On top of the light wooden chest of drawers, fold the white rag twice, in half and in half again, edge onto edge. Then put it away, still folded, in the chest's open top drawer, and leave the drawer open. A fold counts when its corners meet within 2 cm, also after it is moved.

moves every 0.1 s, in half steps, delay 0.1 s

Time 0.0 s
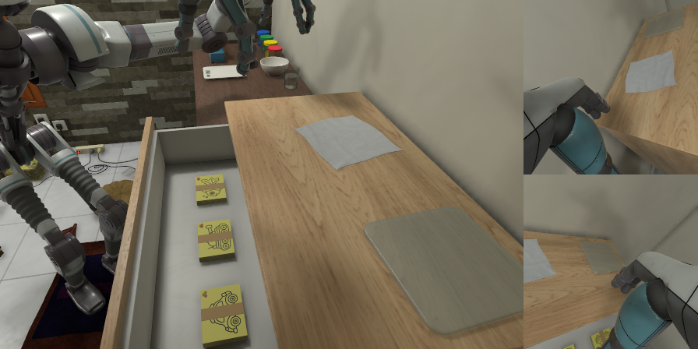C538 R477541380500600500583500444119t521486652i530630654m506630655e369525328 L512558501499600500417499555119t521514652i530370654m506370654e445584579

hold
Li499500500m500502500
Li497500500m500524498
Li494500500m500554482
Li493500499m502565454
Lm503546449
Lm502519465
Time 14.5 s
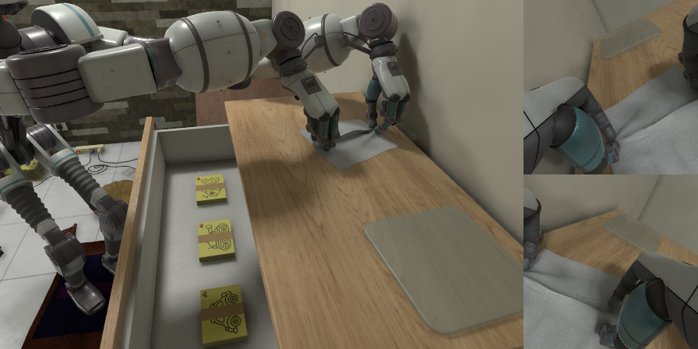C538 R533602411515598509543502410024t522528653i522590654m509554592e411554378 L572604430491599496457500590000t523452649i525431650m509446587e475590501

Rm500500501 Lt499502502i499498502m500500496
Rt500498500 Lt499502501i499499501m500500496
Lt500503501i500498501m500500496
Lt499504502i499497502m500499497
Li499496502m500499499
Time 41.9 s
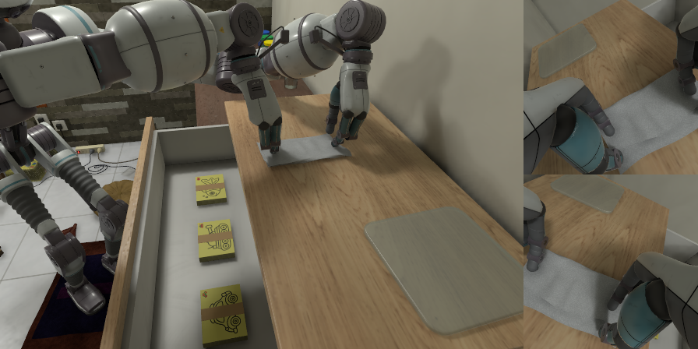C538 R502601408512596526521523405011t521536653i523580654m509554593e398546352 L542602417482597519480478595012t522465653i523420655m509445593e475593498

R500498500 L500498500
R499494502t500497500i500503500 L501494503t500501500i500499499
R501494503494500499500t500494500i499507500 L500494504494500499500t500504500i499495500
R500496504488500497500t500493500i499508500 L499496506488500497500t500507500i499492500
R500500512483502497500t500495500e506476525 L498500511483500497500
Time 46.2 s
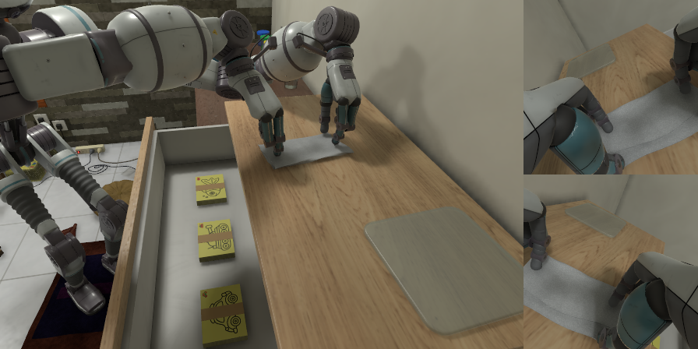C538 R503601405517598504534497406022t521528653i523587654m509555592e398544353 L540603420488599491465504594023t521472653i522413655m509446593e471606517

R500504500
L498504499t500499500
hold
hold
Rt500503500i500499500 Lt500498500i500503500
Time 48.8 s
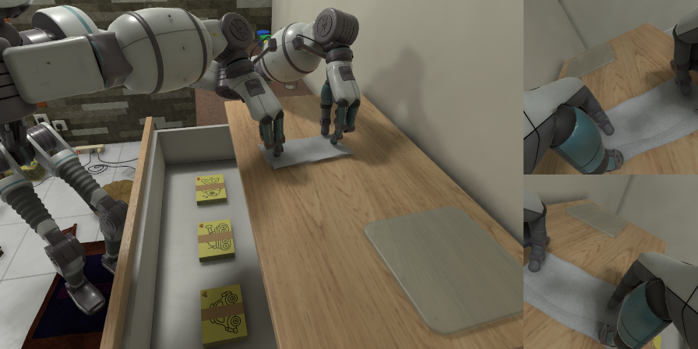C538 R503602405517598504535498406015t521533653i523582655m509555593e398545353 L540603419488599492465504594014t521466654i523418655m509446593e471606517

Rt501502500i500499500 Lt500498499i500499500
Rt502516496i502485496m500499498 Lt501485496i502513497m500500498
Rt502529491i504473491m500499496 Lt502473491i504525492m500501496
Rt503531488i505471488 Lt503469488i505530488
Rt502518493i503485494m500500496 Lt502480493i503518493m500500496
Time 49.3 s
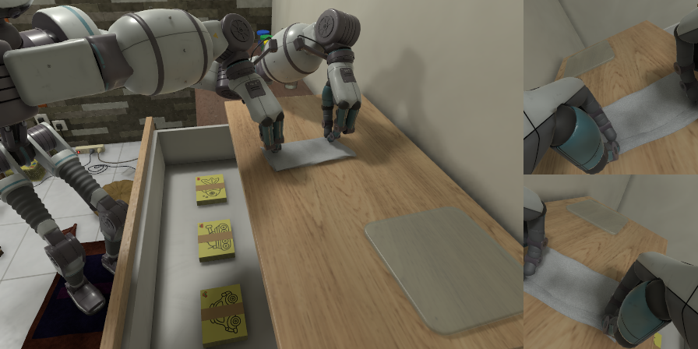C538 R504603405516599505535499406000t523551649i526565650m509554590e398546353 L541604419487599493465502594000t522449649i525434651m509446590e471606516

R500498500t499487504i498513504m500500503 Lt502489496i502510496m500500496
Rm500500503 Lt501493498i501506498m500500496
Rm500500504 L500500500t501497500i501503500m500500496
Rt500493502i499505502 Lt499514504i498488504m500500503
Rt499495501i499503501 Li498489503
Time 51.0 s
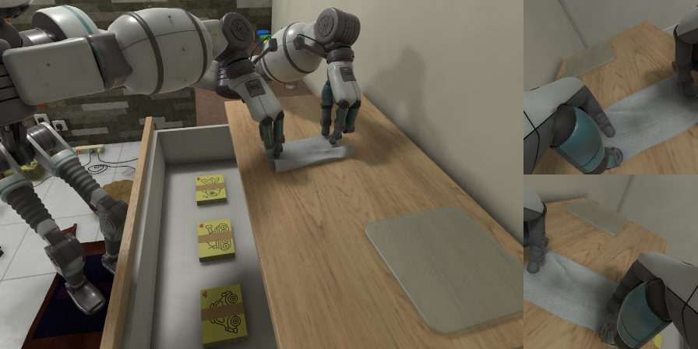C538 R503602405516599505535499406011t521535653i523580655m509554593e398545353 L540604419487599493465502594010t522464653i523422655m508446593e471606516

Rt500486500i498514499 Lt499514500i499490500
Rt500484499i498515499 Lt500516499i499489500
Rt499487500i498508500 Lt500514499i499493500
Rt499492500i500500501 Lt500509500
Rt500509500i501494500m500500499
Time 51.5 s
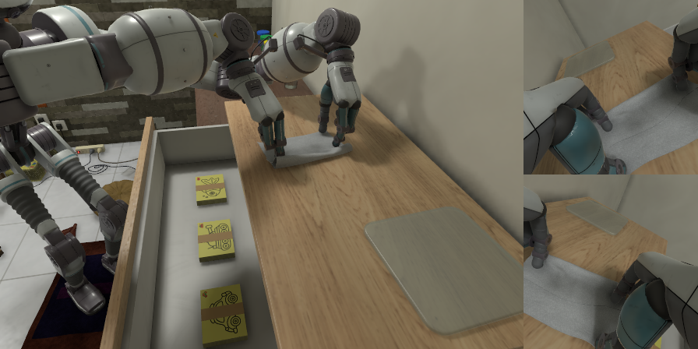C538 R504602405516599505535499406035t521519653i521596654m509554593e398545353 L540604419487599493465502594033t521481652i522409655m508446593e471606516

Rt501524497i502483498m500500497 Lt500495501i500503500
Rt503536492i504472493m500499496 Lt501484499i501511498m500500497
Rt503531492i504474493m500500496 Lt502474497i503520496m500501496
Rt501515496i502488497m500500496 Lt502474495i503521495m500500496
Rt498474506i497521505m500500503 Lt501487498i502510498m500500496
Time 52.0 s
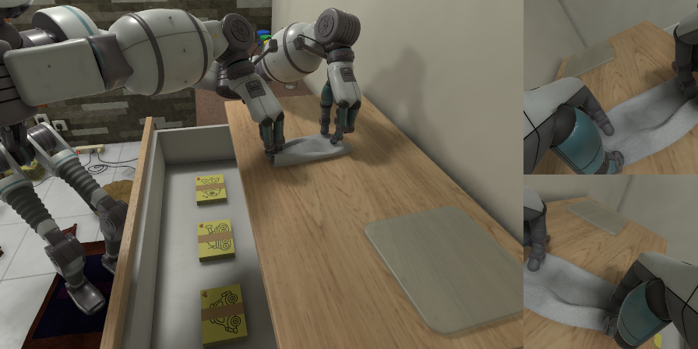C538 R504603405516599505535499406000t523551648i525570650m509554588e398546353 L540604419487599493465502594002t523459650i525428651m508446589e471606516

Rt498467506i496527505m500501505 Lt500498500i500501501m500500496
Rt498472505i496523504 Lt499504502i499495503m500500496
Rt499487501i498511501 Lt499505502m500500496
Rt499494500i499504500 Li499497502m500500496
Ri500501500 Lm500499497
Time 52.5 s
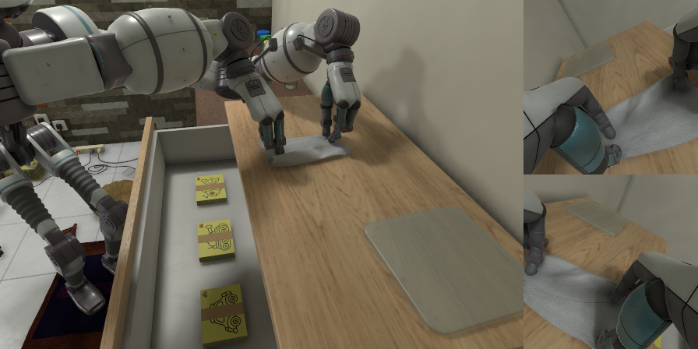C538 R504602405516599505535499406032t521522654i521596655m509555592e398545353 L540604419487599493465502594003t522459651i524427653m509446583e471606516

Rt500497500 Lt499502501i499498501m500499500
Rt499498500i500499500 Lm500500503
Rt499499500i500498500 Lm500500505
Rt499500500i500497500 Lt500502501m500500505
Ri500497500 Lm500500504
Rt500501500i501497500 Lm500500503
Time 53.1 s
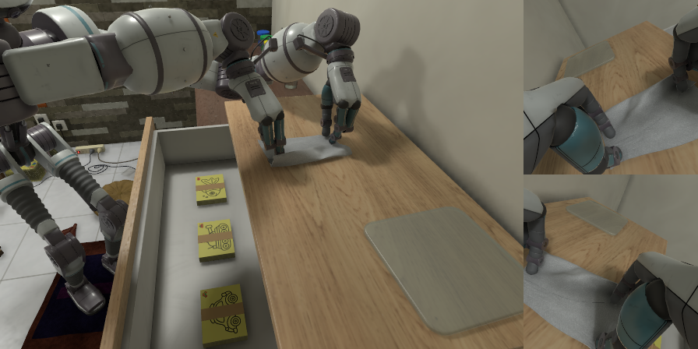C538 R504602405516599505535499406033t521521653i521594655m509555592e398545353 L540604419487599493465502594006t522461652i524424654m509445587e471606516

Rt500502500
Ri501497499 Lm500500502
Rt500502500i500497499 Lt500504501i500497501
Rt500503500 L500502500498500499500t500510501i499490501m500500502
Ri499500500 L501502498496500500500t499515500i498484500m500500503
Ri500501500 L503502495t499514500i498486499
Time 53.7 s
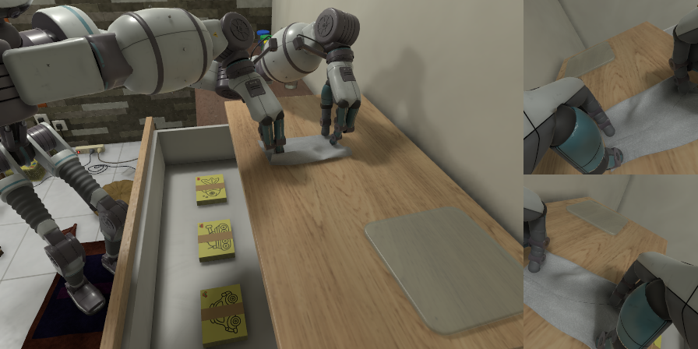C538 R503602405516599505535499406029t521523653i522590654m509555592e398545353 L540603419487599492465504594018t522468653i523415655m509446591e471606516

Rt500503499 L504504493t500512500
L504504493t500509500
Lt500507500
Rt499501500 Lt500506500
Ri499501501
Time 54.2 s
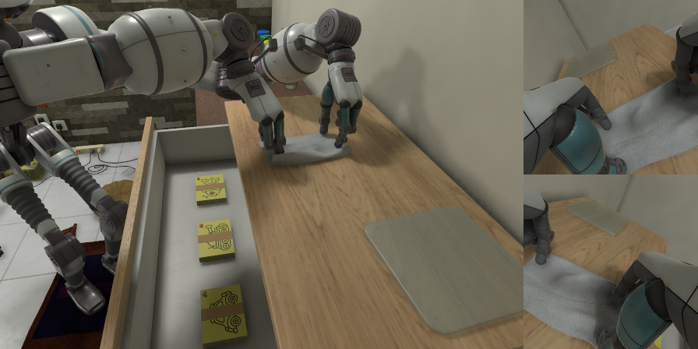C538 R503602405516599505535499406026t522526653i522591654m509555592e398545353 L541603418487599491465504594033t522479653i522407654m509446593e471606515

Lt500498500i500502500
Rt499500501 L501502498t500489499i501508499m500500498
Rt500499501 L501498498t501481498i502516498m500501496
L501494498t502476496i503521496
L499492502t503469491i505528491m500500496
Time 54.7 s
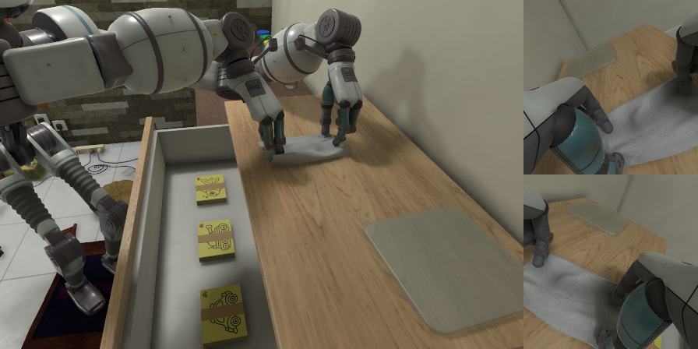C538 R504602405516599505535499406026t521526653i522591655m509555592e398545353 L541603418487599491465504594014t522466651i523418653m509446590e471606515

Rt500498500 L497494505t502472491i504525491m500500496
L498498508t498516505i497485505m500500503
L498500508t498517506i497485506m500499506
Rt500498500 L499502506t499511504i498488504m500499506
Ri500501499 L499502506t501488498i502510498m500499500
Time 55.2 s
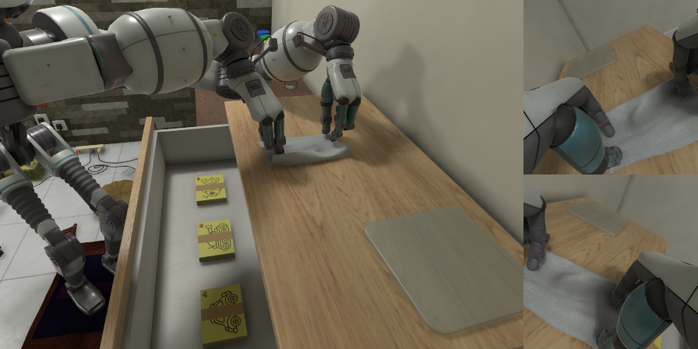C538 R504602405516599505535499406027t521525653i522591655m509555592e398545353 L540602420487599491465504594010t522463653i523421654m509446591e471606516

L499502506t500499501i500500501m500500501
L499500506t499504501
L499500506i499494502
Rt500498500i500500501 L498500508t500503500
hold
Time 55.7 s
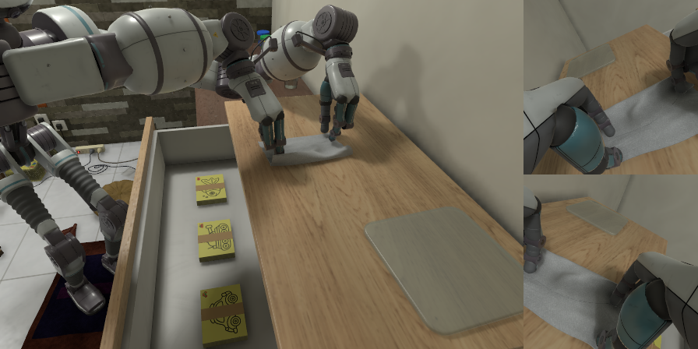C538 R504602405516599505535499406028t521525653i522592654m509555592e398545353 L540602422487599491465504594010t521463653i523421655m509446593e471606518

Ri500499500
hold
R500500500
hold
hold
Rt500501500
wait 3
L498502499
L498506499501500498500
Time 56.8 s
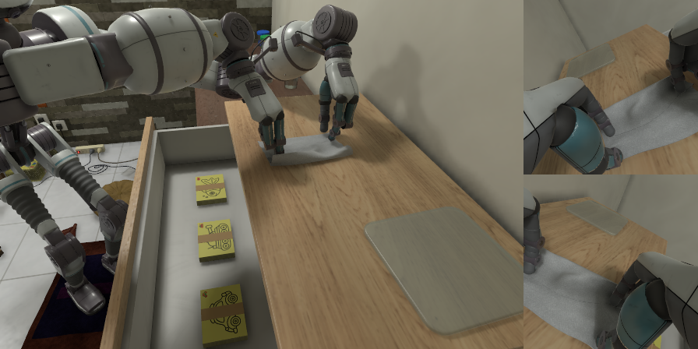C538 R504602405516599505535499406028t521524653i522591654m509555592e398545353 L539602422487599491465504594010t521463653i524420655m509446593e471606518

L500508500
L502508501
L500506500
hold
L500502500
hold
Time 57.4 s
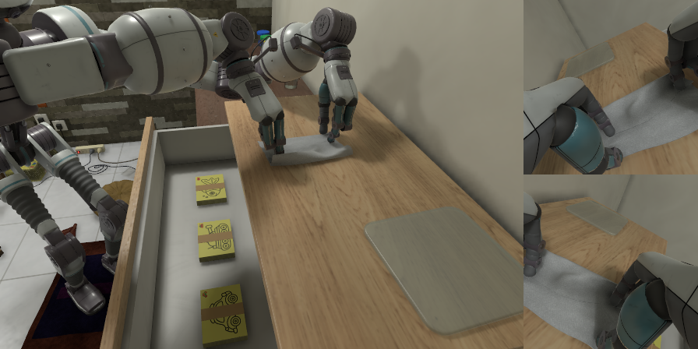C538 R503602405516599505535499406028t521524653i522591654m509555592e398545353 L539604422488599492465504594009t522463653i524420655m509446593e470607519

hold
L501502498t499503501i499498500
L502502497t499508501i499494500
L501502494t500513500i499491499
L501502494t500515500i499490500
L503502495502500501500t500518500i499489500
L503502495t500516499i499492500
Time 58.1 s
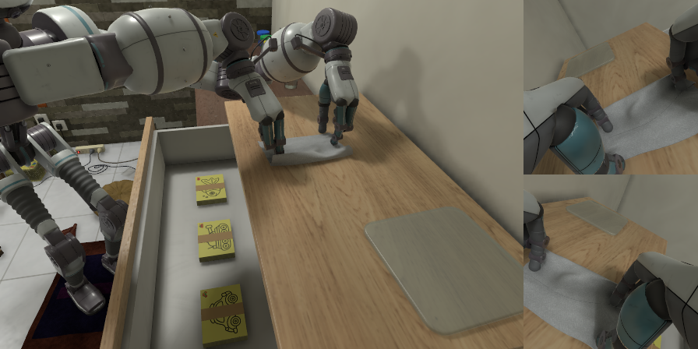C538 R503602405516599505535499406028t521524653i522591654m509555592e398545353 L540603421487599492465503594031t521478653i522408655m509446593e471607517

L501502494t500512499
L501502494
L503502495t501502500
L503502495t501499500
L503502495t500496501
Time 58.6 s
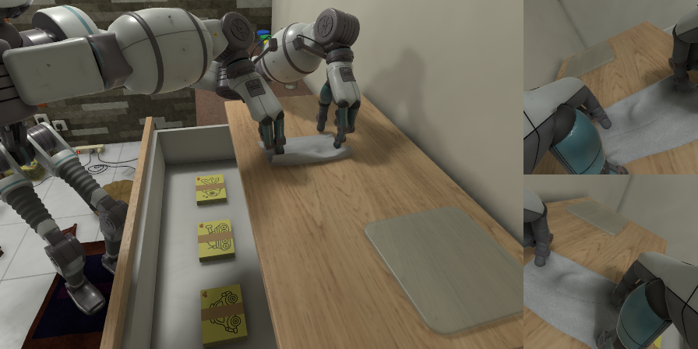C538 R503602405516599505535499406028t521524653i522591654m509555592e398545353 L540604419487599493466503594044t521490652i521404655m509446593e471606516

L501502494t500494501
L501502494500500500500t500493501
L503502495t500492500
Lt500493500
L501502498t500494500
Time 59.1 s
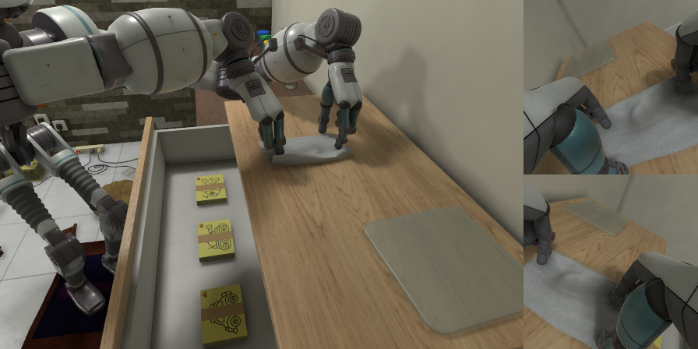C538 R503602405516599505535499406028t521524653i522591654m509555592e398545353 L541604418487599493465502594037t522482653i521404655m509446593e471606514

Lt500495500
hold
R501502498t500498500i500502500 Lt500499500i500498500
R503500495502500501500t500494500i499506500 L502502497502500501500t500505500i500494500
R502500492t500491500i499509500 L504502493503500502500t500510500i500491500
R502500492t500488500i500511500 L502502492503500502500t500515500i500490500
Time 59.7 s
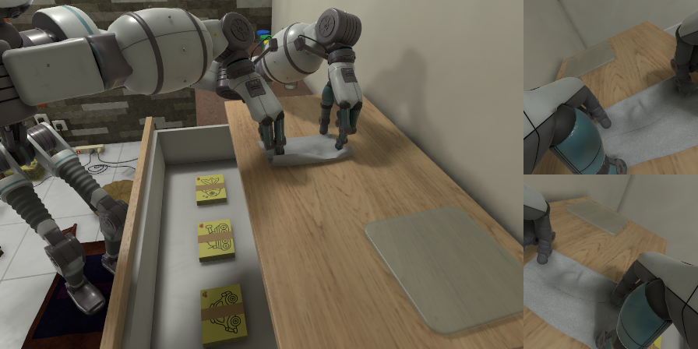C538 R504602405516599505535500406031t521523653i522593654m509555592e398546353 L541604418487599494466502594036t522480653i521402655m509446593e472605514

R504500493t500489500i500511500 L501502494t500518499i500490500
R503500495t500489500i500512500 L503500495t500516499i500492500
R503500495i500507500 L503500495t500504500i500494500
R501500494t500497500 L502500492t500498500
R501500494 L501500494t500495501i500500499
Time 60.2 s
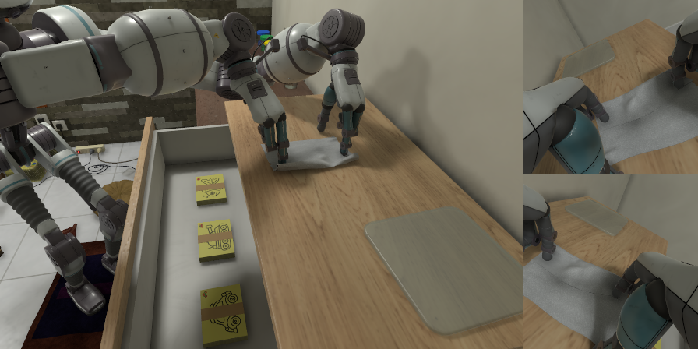C538 R504602403516599506535500406056t521506653i521611655m509555592e398546352 L542604416486599495466500594064t521500653i521387655m509446593e472604511

R501500494i500499500 L501500494t500497500
R503500495 L503500495i500501500
R503500495 L503500495
R503502495 L501500494
R501500494
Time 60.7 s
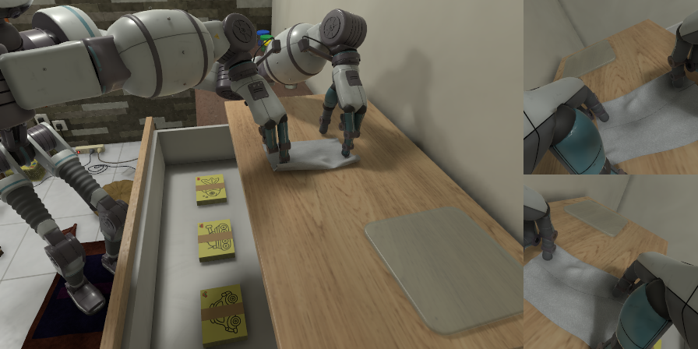C538 R505602401516599506535500406056t521506653i521610655m509555592e398546351 L542604414486599495465500594059t521496653i521388655m509446593e472604509

R500500496
R501500498
hold
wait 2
R500494500 L500494500
R500486500t500502500i500498500 L500488500t500497500i500502500
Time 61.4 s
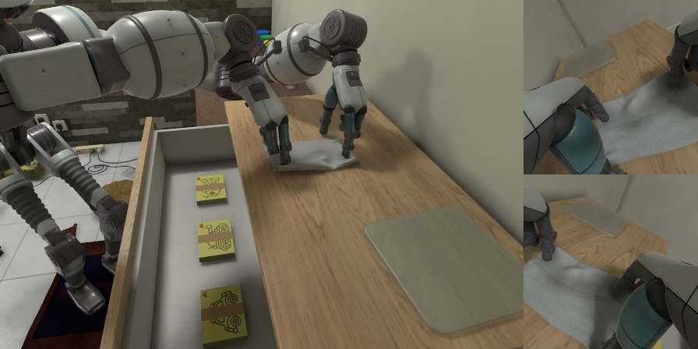C538 R505602400516599506535500406056t521506653i521610655m509555592e397546351 L542604414486599495466500594059t521496653i521388655m509446593e472604509

R499482502t500505500i500495500 L500482500t500494500i500505500
R498484503500502500500t500508500i500492500 L500484500498502499500t500491500i500508500
R497488505500504500500t500510500i500490500 L500488500498504499500t500489500i500510500
R499494506498506499500t500511500i500489500 L502496501500506500500t500489500i500511500
R499498506498506499500t500510500i500489500 L502498501500506500500t500489500i500511500
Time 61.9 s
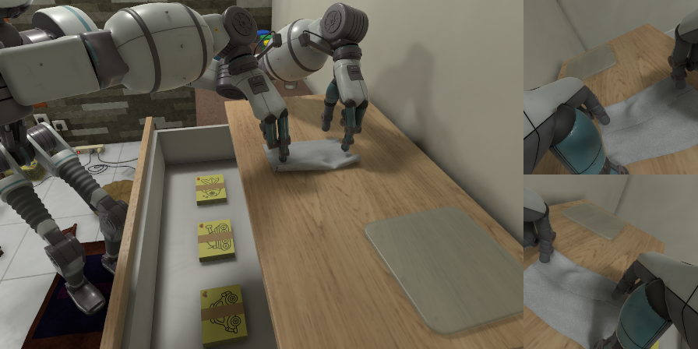C538 R505598401516599505533500406042t521515653i521600655m509555592e398545352 L542600414486599494467501595043t522485653i521398655m509446593e473602508

R497500505500506500500t500510500i501489500 L502498501498504499500t500491500i501511500
R497498505500506500500t500509500i501489500e502492508 L502498501498504499500t500491500i501511500
R497498505t500509500i500495500 L500498500500506500500t500491500i501511500
R498498508497504501500t500508500i500495500 L500498500500506500500t500491500i500505500
R498500508497506501500t500503500i500497500 L503498499498504499500t500498500i500504500
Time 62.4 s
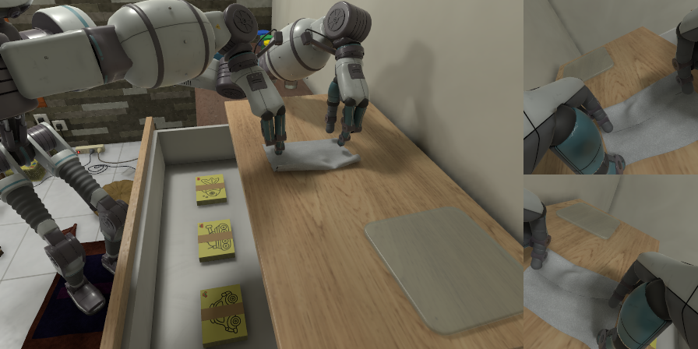C538 R504598402517599504529499404020t521530653i522585655m509555592e399543355 L543599414486599495472501596020t521470653i523415655m509446593e473601507

R498498508498506499500i500499500 L503500499498504499500t500497500
R499498506498504499500t501507498i501493498m500500499 L502498501500506500500i500504499
R497498505500504500500t500501500i500499500m499500501 L500498500500506500500t501488497i502513497m500500497
R497498505500506500500t500503499i500497499m499500500 L502498501498504499500t500499500i500500501m499500500
R499498506498506499500t500509498i501491498m500500497 L502498501498504499500t500495499i500503499m500500499
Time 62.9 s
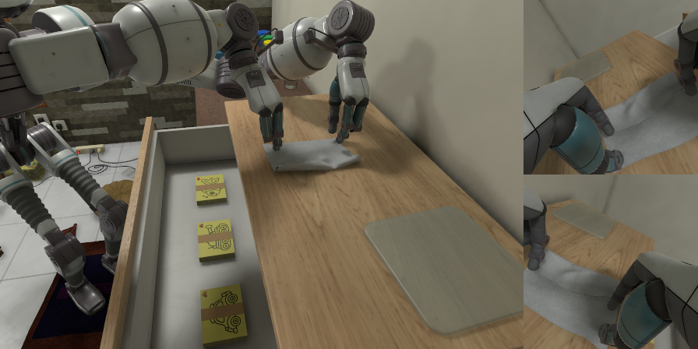C538 R503597404517599502524498403012t522535653i523580654m508555593e400543357 L543599414487599494477503597006t522462652i524425653m509446591e473601506

R498498508497504501500t500499501i500501501m500500501 L502498501497506501500t499504501i499494501m500500502
R497498505499504502500t500502500i500499500m500499500 Lm500500501
R498498503500504500500t500495501i499506501m500500502 L500498500500502500500
hold
hold
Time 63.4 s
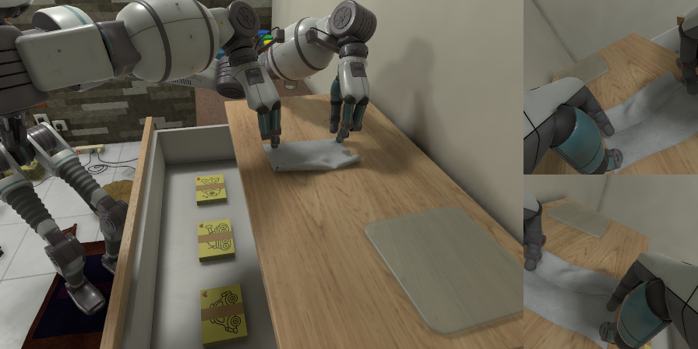C538 R503597406517598500520497402010t522537653i523579654m508554592e401543359 L543599414487599493480504598012t521465653i523419654m508446593e473600505

hold
hold
R502508501 L501508498502500501500
R502516504 L501516498
R502522504 L501522498504500500500
R502524504 L500522500
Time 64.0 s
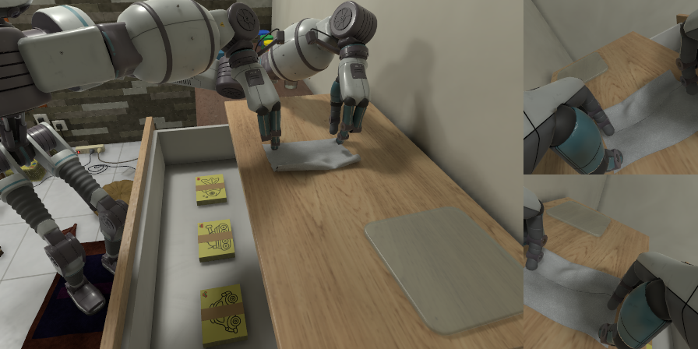C538 R503598406517599500520497402012t522535653i523581654m509555593e401544359 L543600414486599494480503598012t521465653i523419654m508446593e473601505

R499520502e500502500 L498518499
R500512500e500500500 L500514500
R500504500
L501506498t500501501
Rt499499501 L501506498502500501500
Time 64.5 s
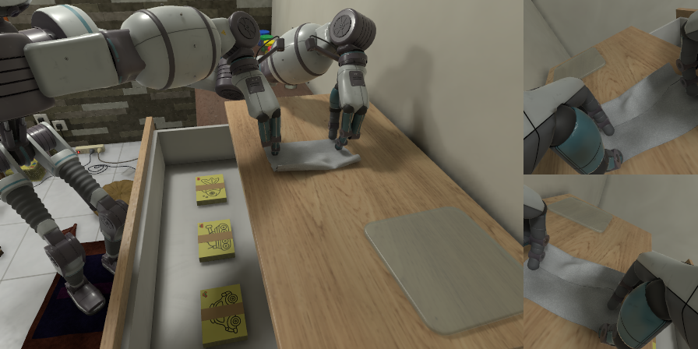C538 R503602407517598500520497402012t522535653i523581654m509555593e402545359 L543604414486599496480501598012t521465653i523419654m508446593e473602505

R501504498
Rt499498501
Lt501502500
Rt498498500
R501506498502500501500t499501500 Lt501499500
Rt499505500i500497501 Lt500496500i500504500
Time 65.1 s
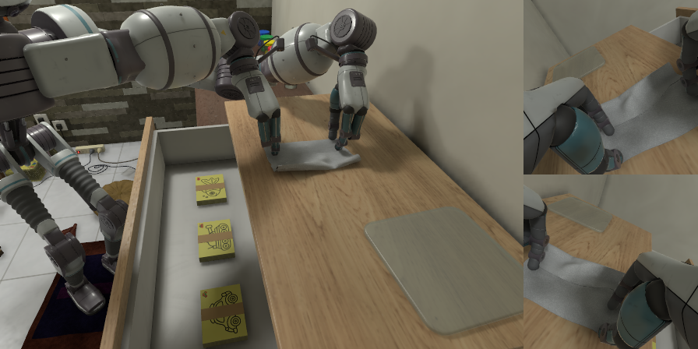C538 R503602407517598501520497402012t522535653i523581654m509555593e401545359 L543604414486599497480500598012t521465653i523419654m508446593e473601505

R501504498
Rt499505500i500496500 Lt500496500
R501504498500500500500t500505500i501494500 Lt500496500i500504500
Rt500505500i501494500 Lt500496500
Rt500505500i501494500 Lt500496500i500504500
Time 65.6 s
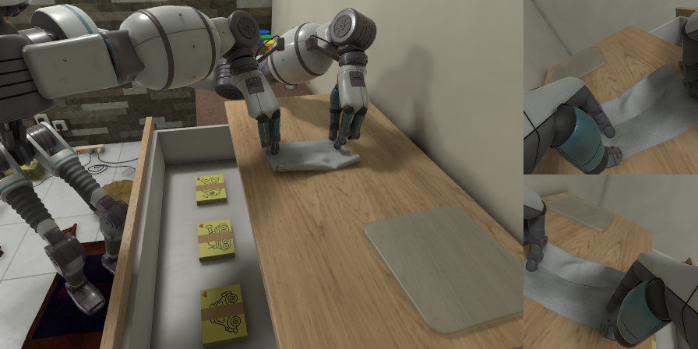C538 R503602407517599502520499402003t522542654i524575655m509555593e401546359 L543604414486599497480500598006t521461653i524424655m508446593e473601505

Rt499505500i500494500 Lt500495500i501504500
Rt499505500i500494500 Lt500495500i501504500
Rt499506500i501494500 Lt500495500i501504500
Rt499506500i501493499 Lt499495500i500504500
Rt500506499i501493498 Lt499495500i500504500
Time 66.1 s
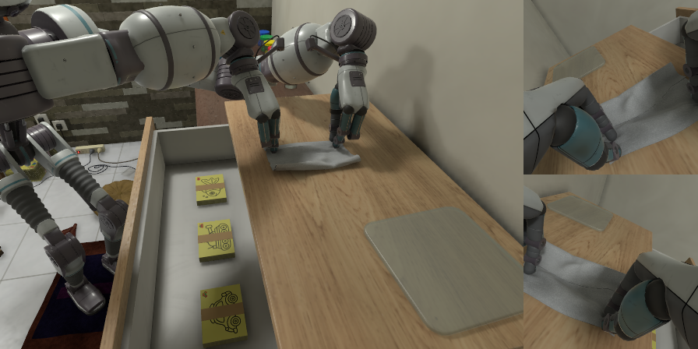C538 R503602406517598502520498402000t522549654i525567656m509555593e401546358 L543604414486599497480500598000t522454654i525430655m508446593e473601505

Rt500508498i501492498 Lt499494499i500505500
Rt502522492i504479492m500500497 Lt500494500i501505500
Rt504534484i507467484m500499496 Lt500495500i501505499
Rt505539481i508462480m500500496 Lt500494500i501505499
Rm500500496 Lt500491497i501508498m500500499
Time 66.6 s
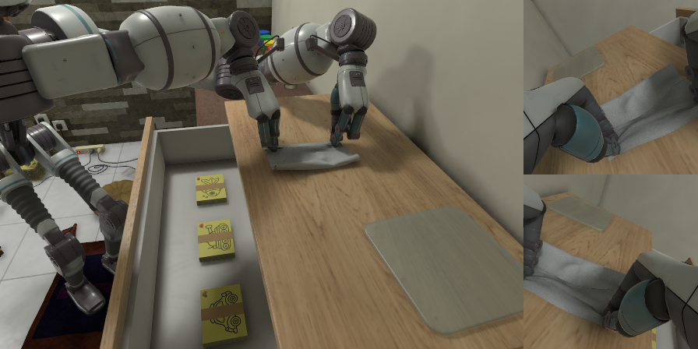C538 R503602407517598502520498402000t521551654i525564655m509554590e401546359 L543604414486599497480501598000t522450654i525435655m508446593e473601505

Rm500500496 Lt502477490i504522491m500500496
Rm500500496 Lt504463482i507536482
Rm500500496 Lt505458480i508537480m500500496
Rm500500496 Lm500500496
R503504499m500500496 Lm500500496
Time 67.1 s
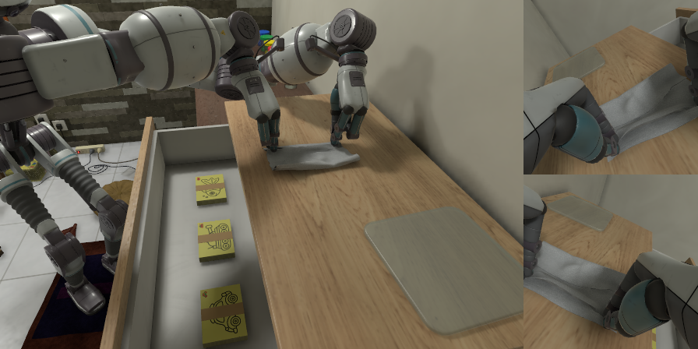C538 R503602406517598502520498402000t520551654i525564655m509555583e401546359 L543604414486599497480501598000t520449654i525437655m508445588e473601505

Rm500500497 Lm500500496
Rm500501497 Lt506460481m500500496
Lm500500496
Lm500500496
R501504498 Lm500499497
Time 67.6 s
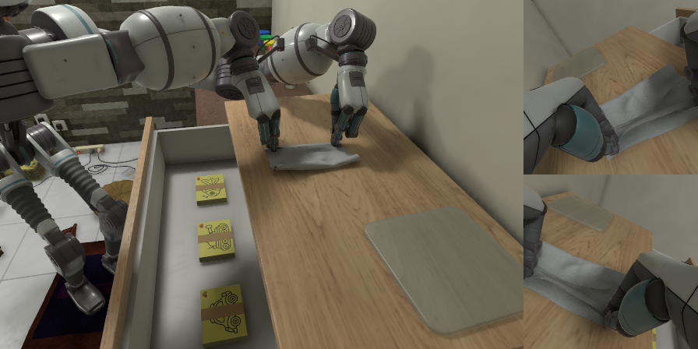C538 R503602407517598502520498402000t520552654i525564655m509555578e401546359 L543604414486599497480501598000t520449654i525437655m508445581e473601505

hold
R501498498 L503500499
R502492497 L502494497
R503482495 L503484495
R501472494 L501472494
R500466493 L499464495
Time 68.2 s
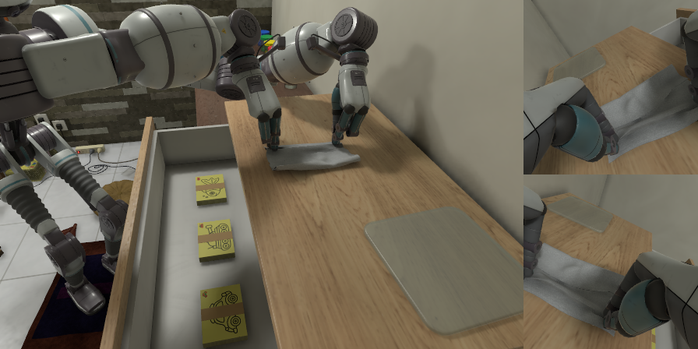C538 R504600406517599502520498402000t520552654i525564655m509556578e401544359 L544602413486599497480500598000t520448654i525436655m508444579e474599503

R500468493 L499466495
R500476496e496484502 L500476496
R501486498t502500500i500501500m500500501e498488503 L502486497
R503494499m500499506e497494501 Lt502500499i500499500m500501505
Rt502508497i502493498m500499508 Lm500501508
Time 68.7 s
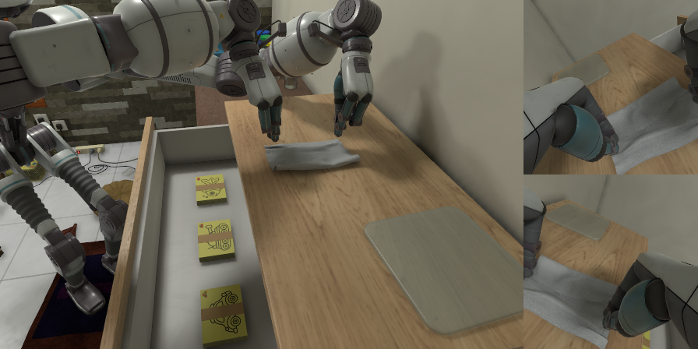C538 R504593404517599502520498402000t520551654i525566655m509555579e400541359 L544595412486599497480501598000t520449654i525436655m508444579e474596501

Rt503519493i504481493m500501499 Lt502495498i501504499m500501509
Rt502514495i502485495m500500496 L500500500t504474490i505525490m500499497
Rt501505498i500494498m500500496 Lt503478492i504521492m500500496
Rt500502499i498498499m500500497 Lt501495498i501504498
Rt500500499i499500500m500500502 Lt500501500i497499500m500500497
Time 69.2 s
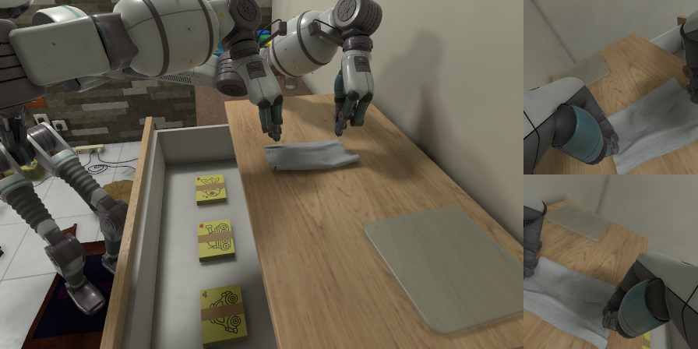C538 R504593404517599502520498402000t520551653i526565655m509555580e400541359 L544595412486599496480501598000t521447653i532437655m508445583e474596501

Rt501502498i500498499m500500505 Lt501501500i494499500m500500501
Rt501503498m500499506 Lt503499499i499502499m500500503
Rt501503499 Lt503499499
R500502500t501496500i500504501m500500504 L500504500t503505500i500495501m500500504
R500506500t500487501i498514501m500500506 L499506502t502513501i499487501m500500506
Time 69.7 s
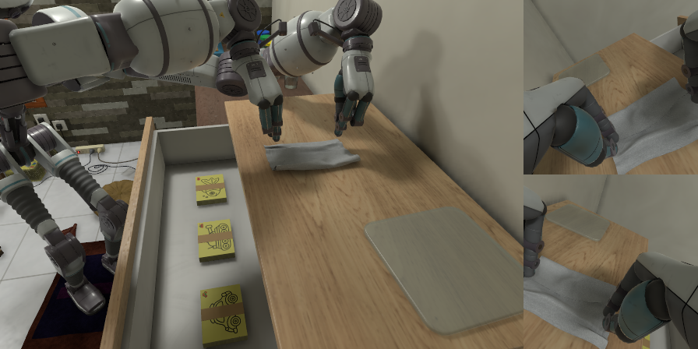C538 R504593404517599502520498402000t520550652i526566655m509554585e400541359 L544595412486599496480501598000t518449652i527435655m508446585e474596501

R501508503t501483500i498518500m500500507 L499508502t502517500i498483500m500500507
R501510503t500487500i498513499 L497510501t500513500i497487499m500500505
R502510501 L496510502t500506500i498494499
R500510500 L498510503
R502508501i499500500 L499510502
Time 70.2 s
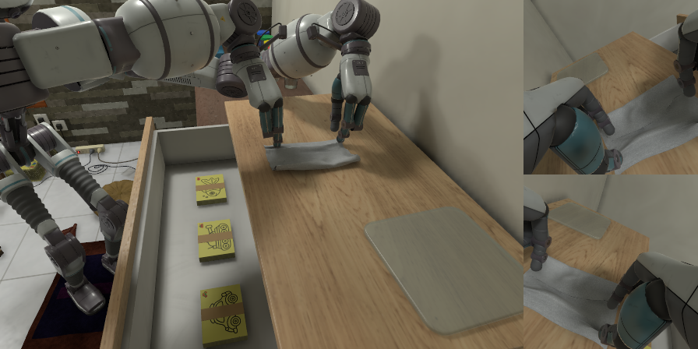C538 R504595405517599502520498402015t521533653i524583655m509554593e400542359 L543597412486599497480501598014t521466653i524418655m508446592e474598502

R502510501t500500501i499500500 L499510502i499500500
R502514501 L499514502t501499500
R499518502 L499518502
R499520502t500501500 L500520500
R500520500 L500518500e499504509
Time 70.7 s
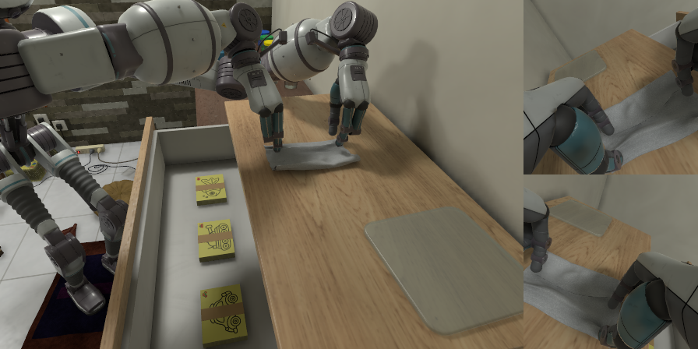C538 R504599405517599502520498402016t521532653i523583655m509554593e401544359 L543601413486599497480501598014t521466653i523418655m508446593e474600504

R501518498 L500516500
R500512500 L500512500
R500506500 L498508499
Lt500499500i500502500
Lt501492498i501508498m500500497
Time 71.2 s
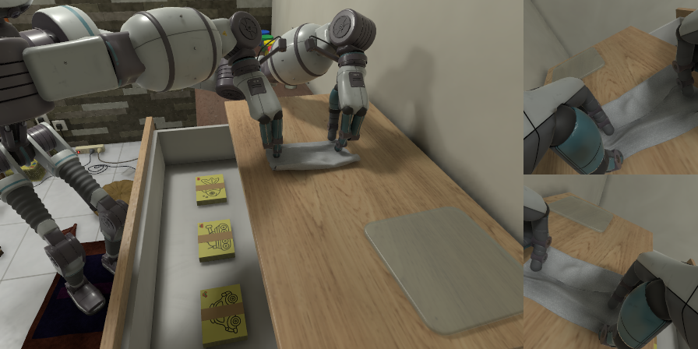C538 R504602405517599502520498402015t521533653i523583655m509554593e401546358 L543604413486599496480501598014t521466653i523418655m508446593e473602505

Rt500501500 Lt501486497i502515496m500501496
Ri500499500 Lm500500496
Lt500495499i501506499m500500496
Rt501501500 Lt500501501i500499501m500500496
Lt499504502i499496502m500500496
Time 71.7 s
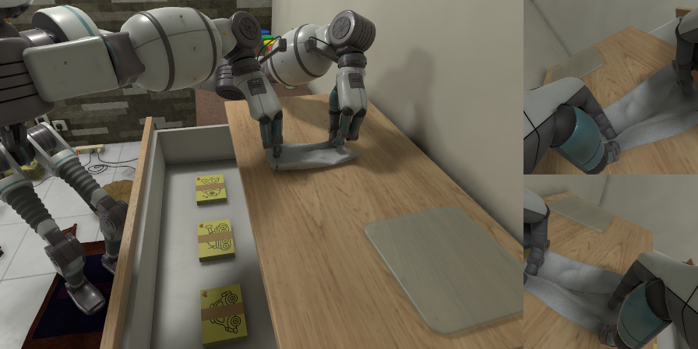C538 R504602405517599502520499402014t521534653i523583655m509554593e401546358 L542604413486599496480501598000t522453650i525432652m509446587e473602505

Lm500500496
Li499497501m500500497
Lt500502501m500499499
Ri500499500 Lt500503501i500498501m500500502
R502504497t500504500i501495500 Lt501493498i501507498m500500503
